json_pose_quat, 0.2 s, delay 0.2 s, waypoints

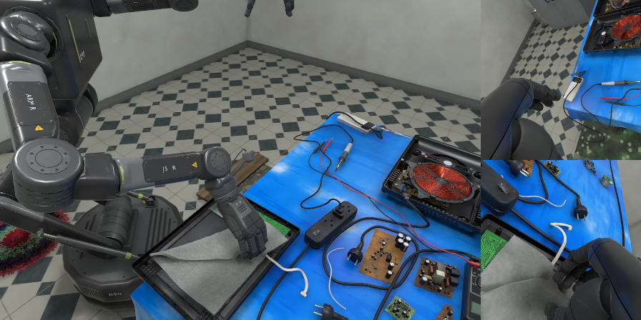R 495 -463 41, 1 -2 -100, 63 -78 2, 26, tips 15 26 124, 21 67 125, 4 67 125, -13 68 122, -28 70 109. L 600 -3 447, -1 0 -100, -100 0 1, 96, tips 15 12 123, 21 -106 124, 4 -106 125, -13 -107 122, -28 -104 102. Camera 428 -914 667, 8 77 -63, 99 -10 0
{"right": {"position": [0.495, -0.463, 0.041], "rotation": [0.010, 0.942, 0.335, 0.002], "gripper": 0.026, "thumb": [0.015, 0.026, 0.124], "index": [0.021, 0.067, 0.125], "middle": [0.004, 0.067, 0.125], "ring": [-0.013, 0.068, 0.122], "little": [-0.028, 0.070, 0.109]}, "left": {"position": [0.600, -0.003, 0.447], "rotation": [0.001, 0.707, -0.707, -0.003], "gripper": 0.096, "thumb": [0.015, 0.012, 0.123], "index": [0.021, -0.106, 0.124], "middle": [0.004, -0.106, 0.125], "ring": [-0.013, -0.107, 0.122], "little": [-0.028, -0.104, 0.102]}}

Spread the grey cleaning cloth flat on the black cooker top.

{"right": {"position": [0.482, -0.459, 0.042], "rotation": [0.011, 0.954, 0.299, 0.005], "ring": [-0.013, 0.067, 0.122]}, "left": {"position": [0.600, -0.003, 0.446], "rotation": [0.000, 0.708, -0.706, -0.001]}}
